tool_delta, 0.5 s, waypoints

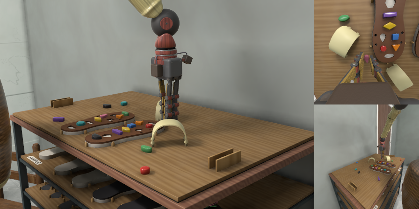R 24 296 1071, 0 100 1, -61 0 79, 18. Base. Camera 369, -1 24 97, 100 3 0

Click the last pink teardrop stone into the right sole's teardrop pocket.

R567561506500501496491 B500500500
